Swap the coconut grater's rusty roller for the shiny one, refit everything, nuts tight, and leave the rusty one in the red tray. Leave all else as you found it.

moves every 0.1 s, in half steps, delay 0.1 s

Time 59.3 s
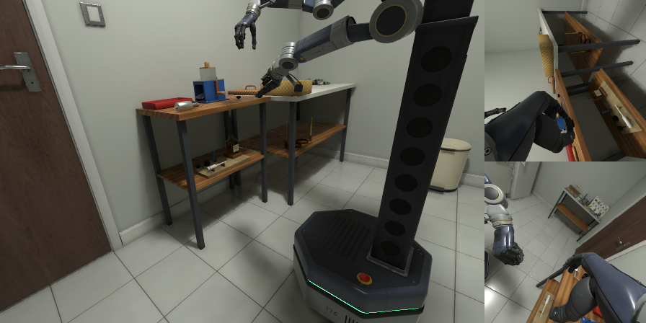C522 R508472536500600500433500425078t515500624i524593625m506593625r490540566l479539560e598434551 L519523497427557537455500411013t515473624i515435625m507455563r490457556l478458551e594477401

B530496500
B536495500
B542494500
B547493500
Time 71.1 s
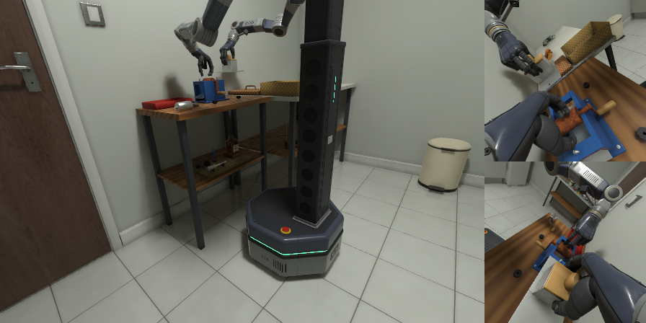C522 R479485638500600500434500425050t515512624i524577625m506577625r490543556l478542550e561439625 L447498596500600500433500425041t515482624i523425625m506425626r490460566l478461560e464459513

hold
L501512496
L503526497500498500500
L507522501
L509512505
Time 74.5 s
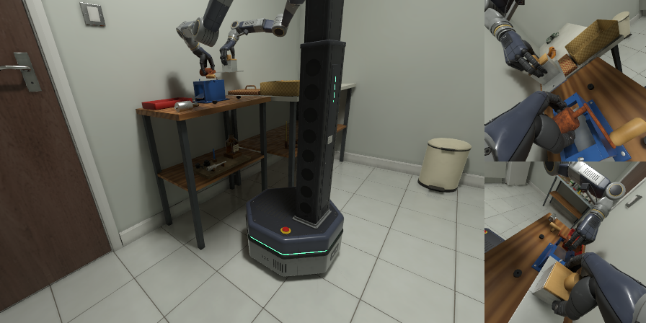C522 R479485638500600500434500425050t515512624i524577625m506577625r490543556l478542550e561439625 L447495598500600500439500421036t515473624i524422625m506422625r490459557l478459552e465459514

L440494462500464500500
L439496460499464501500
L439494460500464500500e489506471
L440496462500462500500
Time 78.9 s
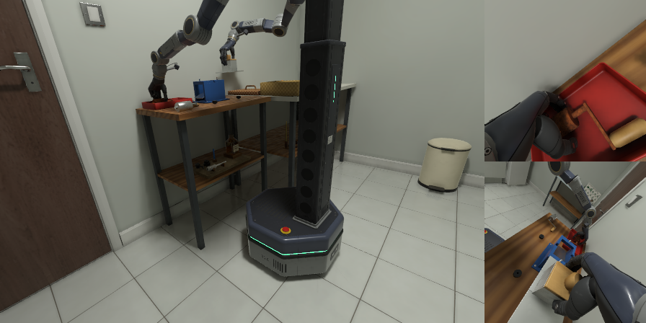C522 R479485638500600500434500425050t515513624i523578625m506578626r490543556l478542550e561439625 L387533566512599490574484435052t515486624i524419625m507419625r490459563l478460556e458458506

Lr500500502
L503498497l501500502
L503480497r500501501
Rt501529493 L503450497r500501501
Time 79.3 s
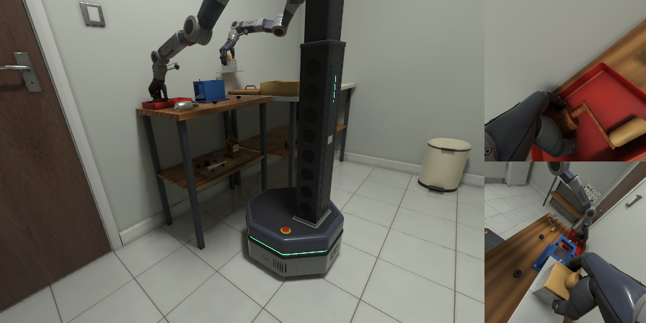C522 R479485638500600500434500425050t515513624i523578625m506578626r490543556l478542550e561439625 L387533565512599489574484435053t514487625i524419625m507419625r490459565l478460558e459458506

L511430488i499500500l500500501
L524424473501502501500
L542442454503500503500t501501500i500499500m500499500
L561472437503500503500e555556440
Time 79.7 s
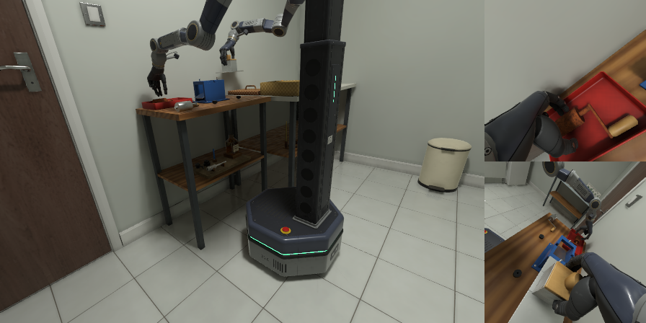C522 R479485638500600500434500425050t515513624i523578625m506578626r490543556l478542550e561439625 L390518562511599491574486435053t515487625i523419625m507419625r490460566l478460559e462464500

L572494428503500503500t500502500i500499500m500498500e571558438
L573502423504500504500e582552443
L574504422504502504500t500502500i500499500
L573504423504502504500m500499500
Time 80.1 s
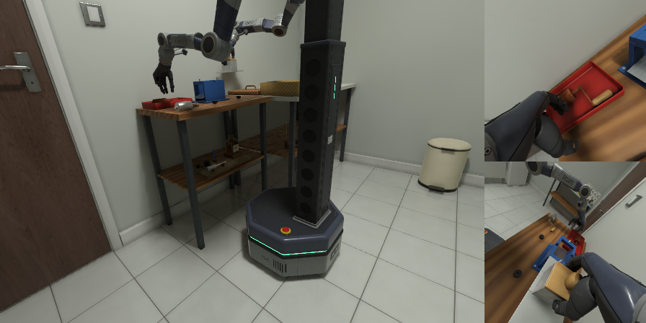C522 R479485638500600500434500425050t515513624i523578625m506578626r490543556l478542550e561439625 L405516546507600494575490434056t515489625i524418625m507417625r490460566l478460559e478477486

L573504423503500503500t500502500i500498500m500499500
L573502423503500503500
L573502423504500504500i500498500m500498500
L573502423504500504500
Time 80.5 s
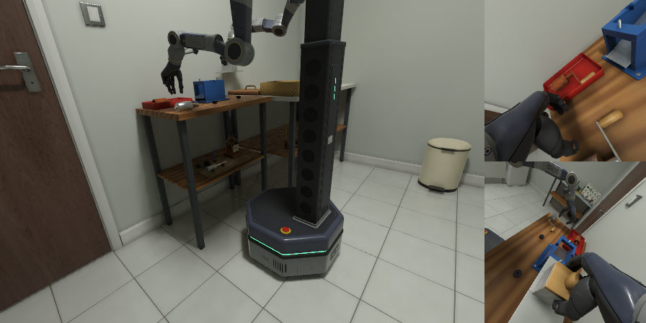C522 R479485638500600500434500425050t515513624i523578625m506578626r490543556l478542550e561439625 L421517530504600497575495434059t515490625i524416625m507416625r490460566l478460559e500483479

L568502429504502504500t500501500i500499500
L560502438503502503500
L541502456501500501500
L518502481
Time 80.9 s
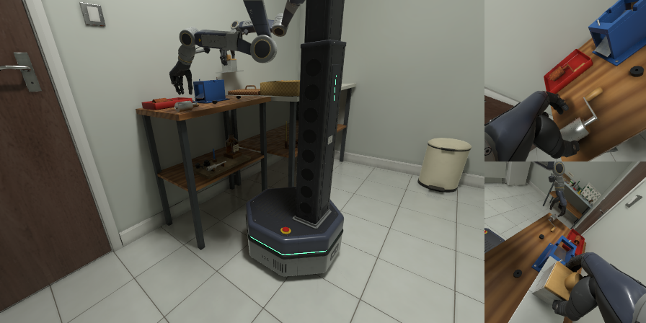C522 R479485638500600500434500425050t515513624i523578625m506578626r490543556l478542550e560439625 L434517516501600500575500434061t515491625i524415625m507415625r490460566l478460559e523482478

hold
hold
hold
hold
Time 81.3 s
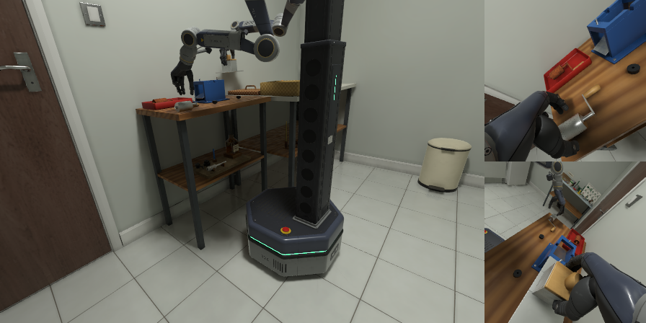C522 R478485638500600500434500425050t515513624i523578625m506578626r490543556l478542550e560438625 L435517515501600500575500434061t515491625i524415625m507415625r490460566l478460559e526481478

hold
L500500497
hold
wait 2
L493520505
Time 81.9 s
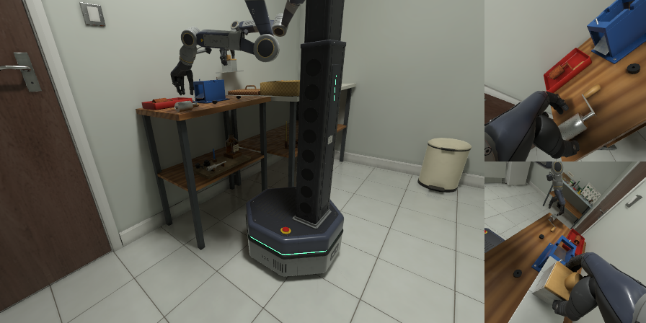C522 R479485638500600500434500425050t515513624i523578625m506578626r490543556l478542550e560439625 L435518515501600500575500434061t515491625i524415625m507415625r490460566l478460559e526481478

L483538509499500501500i500501500m500501500
L485546508t500495500i500503500m500503500r500500499
L493546505t500498500i500502500m500502500r500499500
L499540501501500501500t500493499i500504500m500504499r500500499
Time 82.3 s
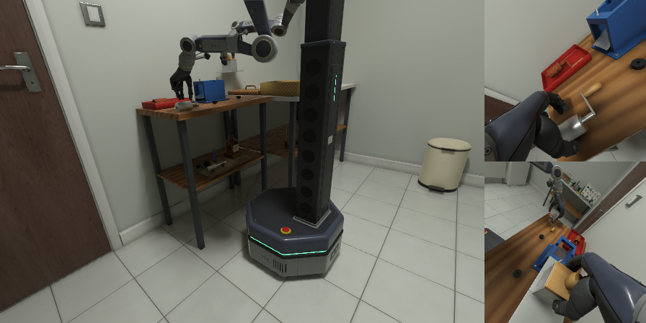C522 R479485638500600500434500425050t515513624i523578625m506578626r490543556l478542550e560439625 L432525516500600499575499434059t515491625i524416625m507416625r490460566l478460559e524482478

Rt500529494m500484496 L501530499t500498500m500503500r500500501
L503518497t500496500i500505500m500505500
Lt500496500i500505500m500504500
L500502497i500505500m500505500
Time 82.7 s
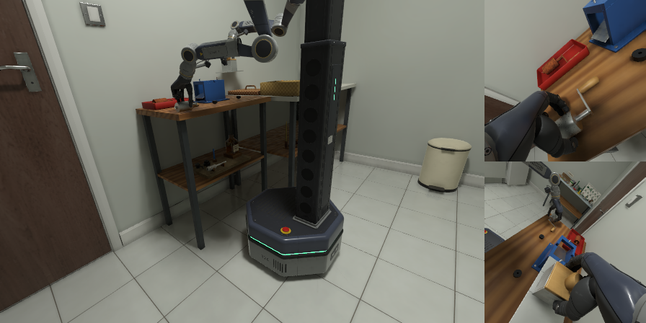C522 R479485638500600500434500425050t514513624i523578625m506578626r490543556l478542550e560439625 L432532517500600500575500434050t515486625i524420625m507420625r490460566l478460559e524482478

Lt500496500i500505500m500505500
L501502499t500496500i500505500m500505500
Rt503530494 Lt500496500i500501500m500505500
Lt500494499i500502499m500502499r500500499
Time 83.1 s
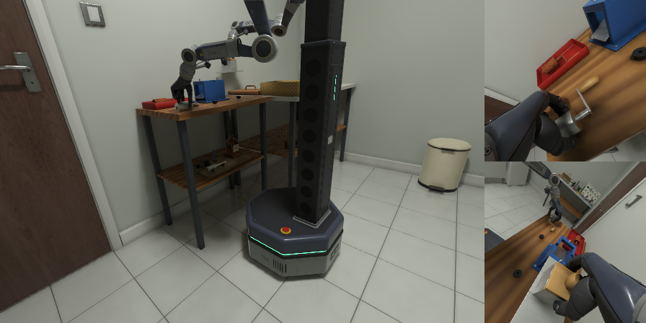C522 R479485638500600500434500425050t513513624i523578625m506578626r490543556l478542550e560439625 L432532517500600500575500434041t515482625i524426625m507426625r490460567l478460559e524482478

Lt501484497i499507499m500506498r500500497l501500498
Lt502475494i499512498m499510497
Lt502475494i499512498m499512497r500500497l501500497
L500496497500502500500t502474493i499514497m499513496r500500497
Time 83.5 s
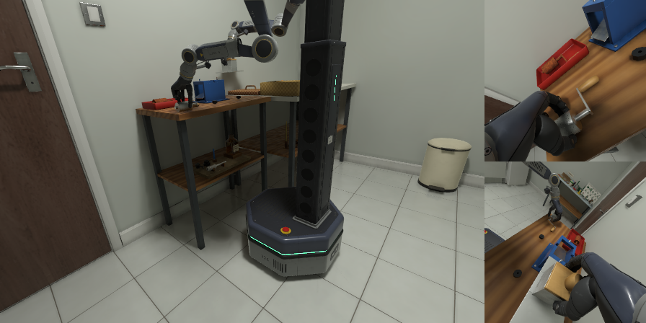C522 R479485638500600500434500425050t514513624i523578625m506578626r490543556l478542550e560439625 L432532517500600500575500434038t515480624i524427625m507426625r490460564l479460558e524482478

L499470501500512500500r500500497l500500498
L499440504500522500500r500500497l500500498
L499418510501530501500r500500497l500500498
L502410513501534501500
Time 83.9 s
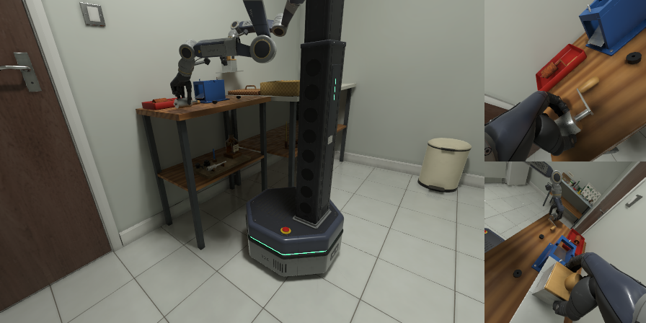C522 R478485638500600500434500425050t514513624i523578625m506578626r490543556l478542550e560439625 L432526517500600500569500428037t515480624i524427625m506427625r490460561l479460555e522482478

L501414520500536500500r500499497l500499498
L503424530500536500500
L505434539500536500500
L506444549500536500500r499499499l500499498
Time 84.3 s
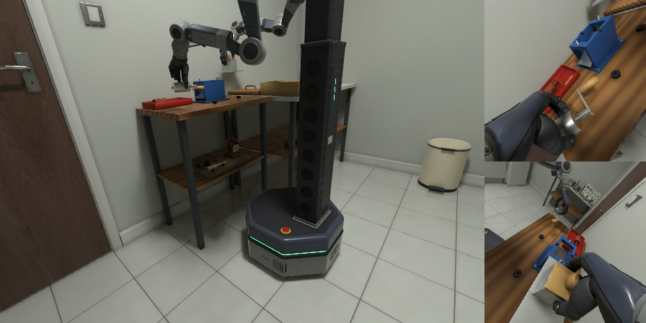C522 R479485638500600500434500425050t514513624i523578625m506578626r490543556l478542550e561439625 L432509522499600500547500412037t515479624i524427625m506427625r490459558l479459553e511483478

Rt504530494 L507454561501536499500
L506462571501536499500
L509470579500536500500r500499499
L509478585500534500500
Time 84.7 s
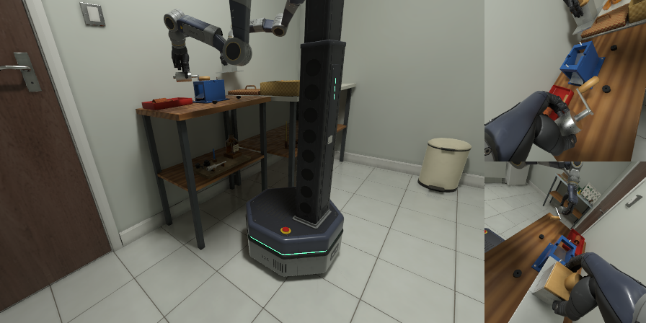C522 R478485638500600500434500425050t515512624i523578625m506578626r490543556l478542550e561439625 L433499536500600500521500402037t515479624i524427625m506427625r490459557l478459551e496482480

L509480587501534499500e427480520
L509480587503536500500
L511480586501536501500
L514482589501536501500
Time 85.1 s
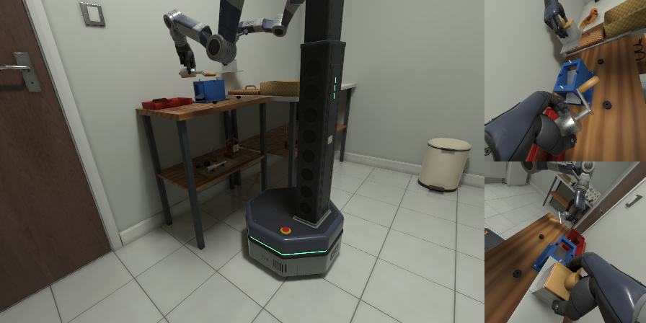C522 R478485638500600500434500425050t515512624i523578625m506578626r490543556l478542550e561439625 L435495555500600499494499400037t515479624i524427625m506427625r490458556l478458551e481478485

L518488587501534501500
L523494584503534500500
L530502582501536499500
L535508581500536500500
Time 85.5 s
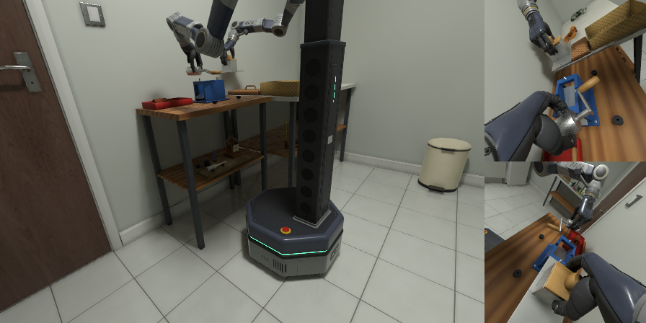C522 R478485638500600500434500425050t515512624i523578625m506578626r490543556l478542550e561439625 L438493575500600499467499406037t515479624i524427625m506427625r490458556l478458551e470471495

L540514580501536501500
L544518579503534500500
Rt501530494i499485498 L540516566503528500500
L530512550503522500500
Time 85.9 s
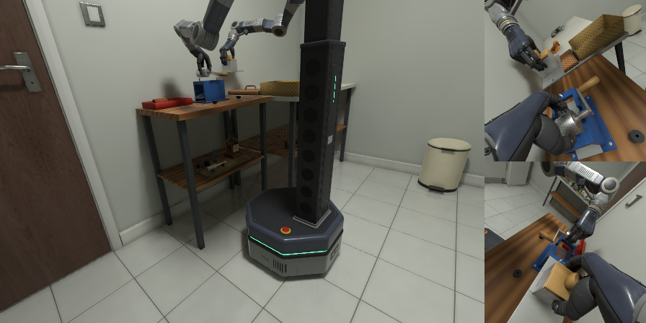C522 R478485638500600500434500425050t515512624i523578625m506578626r490543556l478542550e561439625 L447497594500600499443499418037t515479624i524427625m506427625r490458556l478458551e465462509

L518504525501514501500
hold
hold
L500496494501498499500
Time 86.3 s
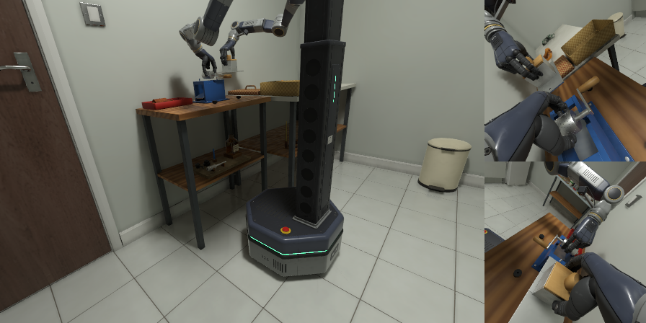C522 R479485638500600500434500425050t515512624i523577626m506578626r490543556l478542550e561439625 L451499601499600500434499425037t515479624i524427625m506427625r490458556l478458551e465458516

hold
L501500496
L503516497501500499500
L501534496
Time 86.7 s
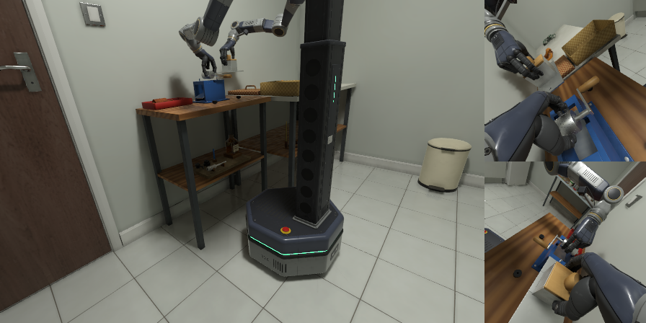C522 R479485638500600500434500425050t515512624i523577626m506578626r490543556l478542550e561439625 L451499601500600500434500425037t515479624i524427625m506427625r490458556l478458551e465458515

L501540496501500499500
L501536496t502480495i498510498m500510497r500499500
L503520497t501493499i499504499m500503499
L503504497t500501500i500499500m500499500r500501500
